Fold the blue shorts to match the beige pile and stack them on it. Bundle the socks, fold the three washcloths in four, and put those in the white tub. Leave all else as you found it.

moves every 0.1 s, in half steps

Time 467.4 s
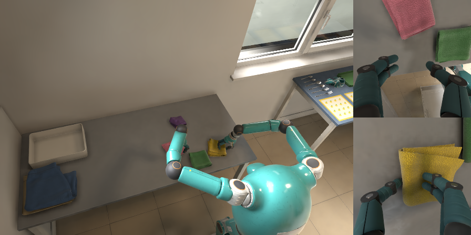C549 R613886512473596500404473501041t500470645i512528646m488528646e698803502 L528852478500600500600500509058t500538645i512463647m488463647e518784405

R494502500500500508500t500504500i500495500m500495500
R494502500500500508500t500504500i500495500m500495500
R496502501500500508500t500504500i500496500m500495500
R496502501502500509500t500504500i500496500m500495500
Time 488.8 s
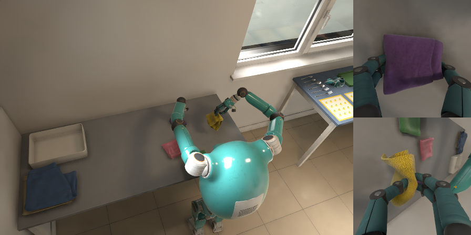C549 R596834550437575478430433475007t500485644i512511647m488509647e695817531 L530887571500600500552500414100t500560646i512442646m488442646e524812498

Lt500495500i500513500m500512500
Lt500495500i500513500m500512500
Lt500493500i500512500m500512500
Lt500492500i500512500m500512500
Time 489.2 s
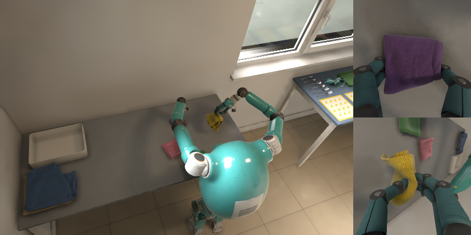C549 R596834550437575478430433475007t500485644i512511647m488509647e695817531 L530887571500600500552500414082t500554646i512456646m488455647e525812498

Lt500491500i500512500m500512500
Lt500490500i500505500m500505500
Lt500490500i500505500m500505500
Lt500491500m500504500
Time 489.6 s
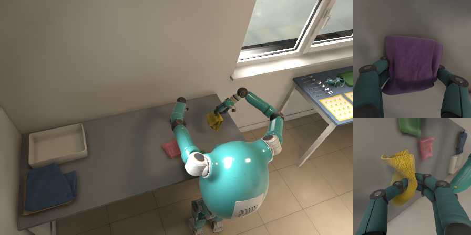C549 R596834550437575478430433475007t500485644i512511647m488509647e695817531 L530887571500600500552500414061t500544646i512466647m488466647e525812498

Lt500493500i500501500m500501500
Lt500495499i500505499m500505499
Lt500490498i500510498m500510498
Lt500487497i500513498m500513498
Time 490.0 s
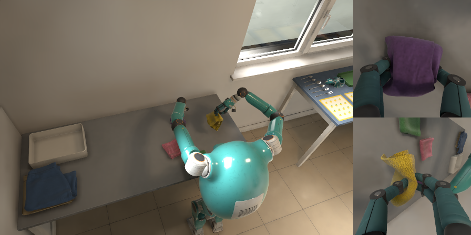C549 R596834550437575478430433475007t500485644i512511647m488509647e695817531 L530887571500600500552500414049t500536645i512470646m488470646e525812498

Lt500488497i500511498m500511498
Lt500493499i500508499
Lt500498500i500504500m500504500
Lt500501501i500502501m500501501
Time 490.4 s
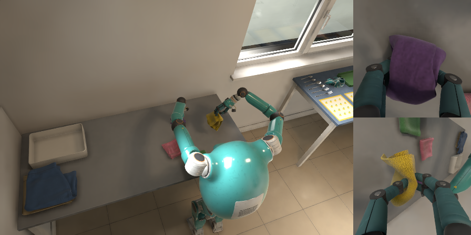C549 R596834550437575478430433475007t500485644i512511647m488509647e695817531 L530887571500600500552500414026t500524643i512481645m488482644e525812498

Lt500502501i500500501
Lt500502501i500500501m500500501
Lm500500501
Lt500501501
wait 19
L500502500
L500504500
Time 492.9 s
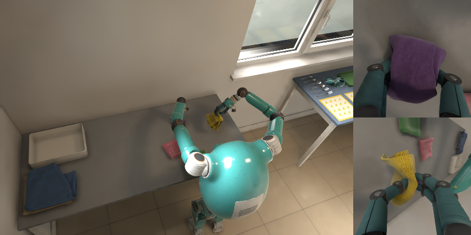C549 R596834550437575478430433475007t500485644i512511647m488509647e695817531 L530887571500600500552500414030t500528645i512481646m488481646e525812498

L500504500
hold
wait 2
Lt500497500i500502500m500502500
Lt500493499i500505499m500505499
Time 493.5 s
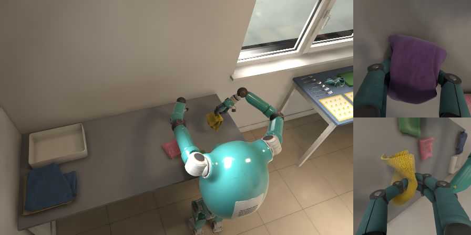C549 R596834550437575478430433475007t500485644i512511647m488509647e695817531 L530888571500600500552500414028t500527645i512482646m488482646e525812498

Lt500488497i500509498m500509498
Lt500488496i500510497m500509497
Lt500490497i500509498m500508498
Lt500492498i500508498m500507498
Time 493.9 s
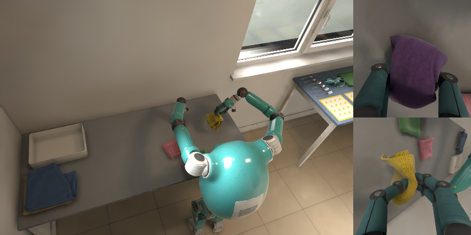C549 R596834550437575478430433475007t500485644i512511647m488509647e695817531 L530888571500600500552500414011t500517643i512489645m488489644e525812498

hold
Lt500493498i500507498m500506498
hold
Lt500492498i500507498m500506499
hold
Li500507498
Lt500491497i500508498m500507498
hold
hold
Li500509497m500508497
Lt500490497
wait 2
L500494500
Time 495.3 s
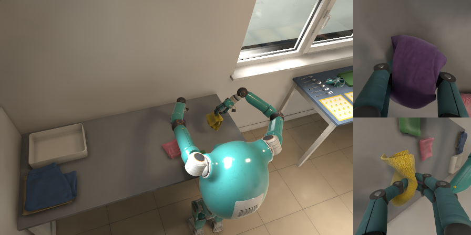C549 R596834550437575478430433475007t500485644i512511647m488509647e695817531 L530888571500600500552500414008t500517644i512491646m488491645e525812498

L500488500
L500480500m500508497
L501472498
L501466498
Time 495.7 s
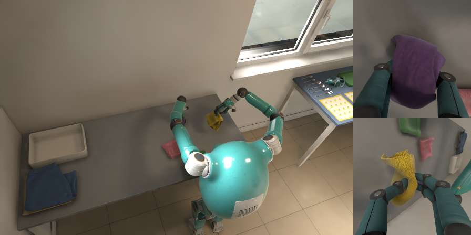C549 R596834550437575478430433475007t500485644i512511647m488509647e695817531 L530883571500600500552500414008t500517645i512491646m488492645e522809498

L501466496t500489496i500509497
L501466496
L502466494
L502466492i500509496
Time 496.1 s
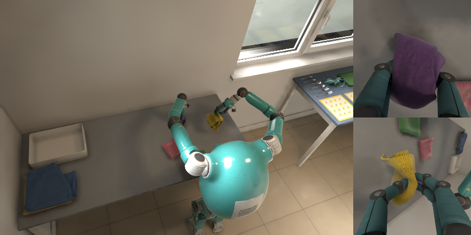C549 R596834550437575478430433475007t500485644i512511647m488509647e695817531 L531876570500600500552500414008t500516645i512491646m488492645e518805497

L503468490
L502470492
L502472492
L502478492
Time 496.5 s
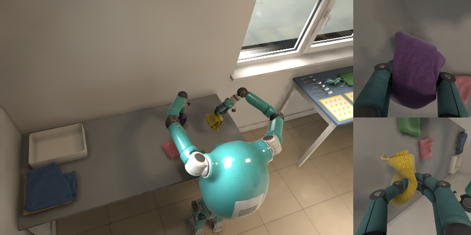C549 R596834550437575478430433475007t500485644i512511647m488509647e695817531 L531869568500600500551500414008t500516645i512491646m488492645e514801496

L502484494
L501492496
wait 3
L500500500
hold
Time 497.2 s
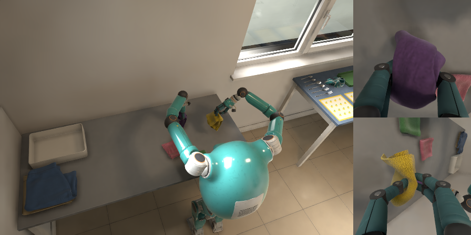C549 R596834550437575478430433475007t500485644i512511647m488509647e695817531 L532867567500600500552500414008t500516645i512491646m488492645e513800495

hold
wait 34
L499486498
L497472497502500501500
L493456496
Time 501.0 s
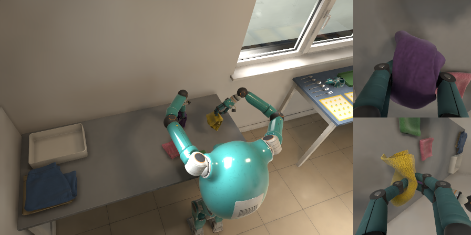C549 R596834550437575478430433475007t500485644i512511647m488509647e695817531 L531863567499600501551501414008t500516645i512491646m488492645e512798495

L490448493502502501500
L486442490502502501500
L481438486
L473436484502502501500
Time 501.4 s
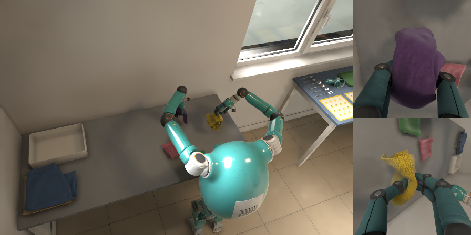C549 R596834550437575478430433475007t500485644i512511647m488509647e695817531 L528850564499600502550502414008t500516645i512491646m488492645e507791492

L468438482
L462444481502502501500
L458450479
L456458481501502502500
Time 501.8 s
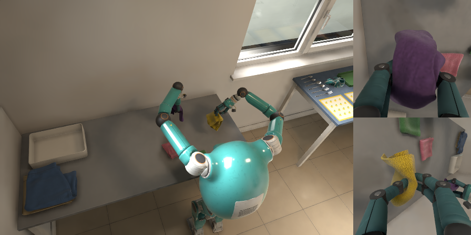C549 R596834550437575478430433475007t500485644i512511647m488509647e695817531 L519838560498600504549504413008t500516645i512491646m488491645e500785487

L459466482
L465476486
L474482488
L485490494
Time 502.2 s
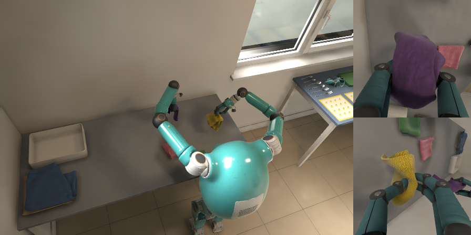C549 R596834550437575478430433475007t500485644i512511647m488509647e695817531 L512834557497600504549505413008t500516645i512491646m488491645e496782483

hold
hold
L500500500502500501500
hold
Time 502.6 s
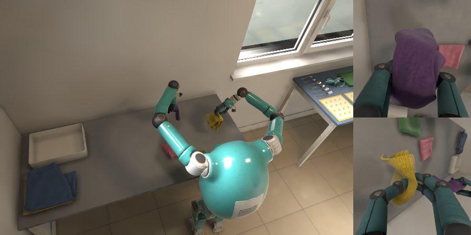C549 R596834550437575478430433475007t500485644i512511647m488509647e695817531 L512833557497600505549506413008t500516645i512491646m488491645e495781482

hold
hold
hold
hold
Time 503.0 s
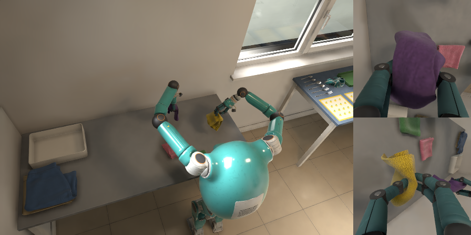C549 R596834550437575478430433475007t500485644i512511647m488509647e695817531 L512833557497600505549506413008t500516645i512491646m488491645e495781482

hold
hold
B500502500
B500504500
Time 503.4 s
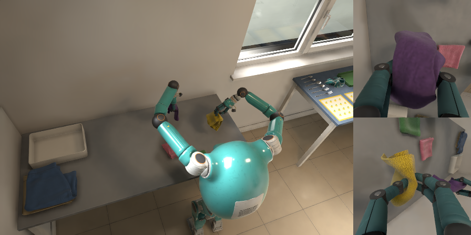C549 R596834550437575478430433475007t500485644i512511647m488509647e695817531 L512833557497600505549506413008t500516645i512491646m488491645e495781482

B500505500
B500506501
B501507501
B501509501
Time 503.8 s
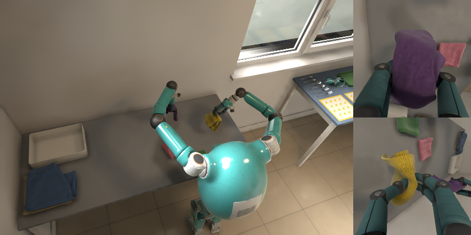C549 R593834549437575478430433475007t500485644i512511647m488509647e693817531 L509833556497600505549506413008t500516645i512491646m488491645e492781481

B501510500
B500510501
B500510501
B501510501
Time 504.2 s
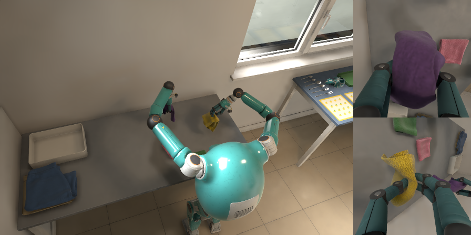C549 R589834548437575478430433475007t500485644i512511647m488509647e688817529 L504833555497600505549506413008t500516645i512491646m488491645e488781479

B501510500
B501510501
B500509501
B500508501
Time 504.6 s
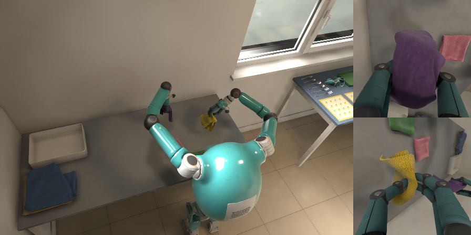C549 R584834547437575477430433475007t500485644i512511647m488509647e684817529 L500834553497600505549506413008t500516645i512491646m488491645e484781478

B500508500
B501507500
B501505500
B500503501
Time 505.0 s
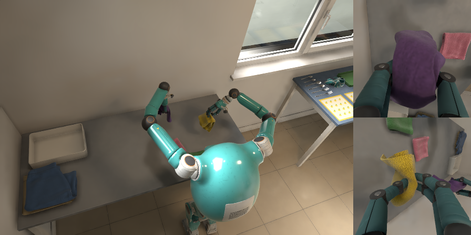C549 R581834546437575477430433475007t500485644i512511647m488509647e681817528 L497834553497600505549506413008t500516645i512491646m488491645e481781477

B500502500
hold
B500501500
B500502501
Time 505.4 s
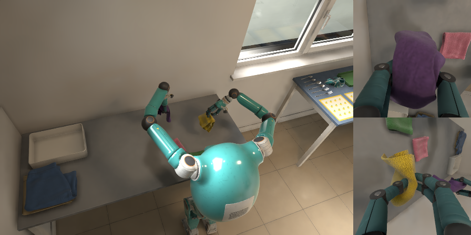C549 R581834546437575477430433475007t500485644i512511647m488509647e680817528 L497833552497600505549506413008t500516645i512491646m488491645e480781477

B500504501
B500506500
B500507500
B501508500
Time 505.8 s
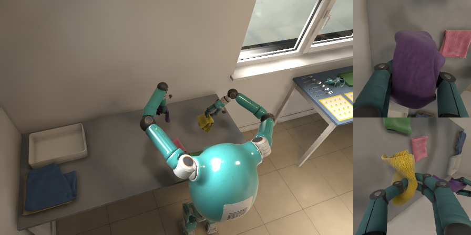C549 R578834545437575477430433475007t500485644i512511647m488509647e678817527 L494833551497600505549506413008t500516645i512491646m488491645e478781476

B501509501
B501510501
B500510501
B500510501
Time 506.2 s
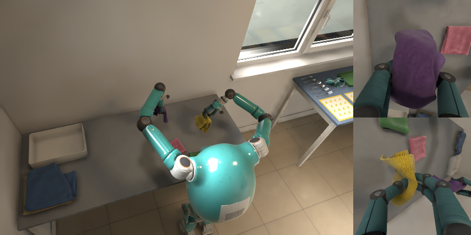C549 R574834544437575477430433474007t500485644i512511647m488509647e674817526 L489834550497600505550506413008t500516645i512491646m488491645e474781475

B501510501
B501510500
B501510500
B500509501
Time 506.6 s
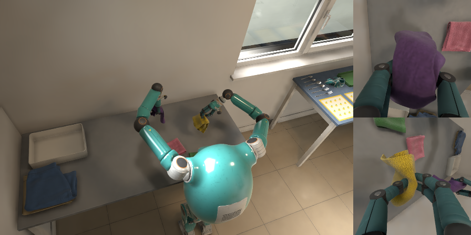C549 R569834543437575477430433474007t500485644i512511647m488509647e670817525 L485834549497600505550506413008t500516645i512491646m488491645e470781474

B500508501
B500506501
B501505500
B501504500
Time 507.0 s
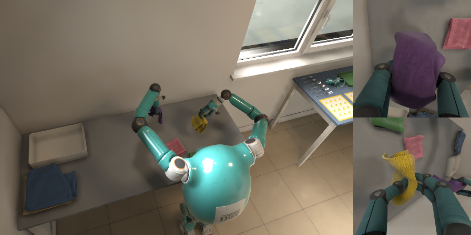C549 R567834542438575477430433474007t500485644i512511647m488509647e666817525 L482833548497600505550506414008t500516645i512491646m488491645e467781472

hold
hold
B500501500
B500503500
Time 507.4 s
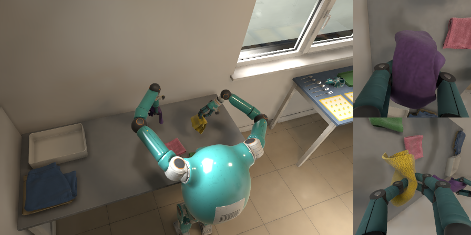C549 R566834542437575477430433474007t500485644i512511647m488509647e666817524 L482833548497600505550506414008t500516645i512491646m488491645e466781472

B500504500
B500506501
B500507501
B500508501
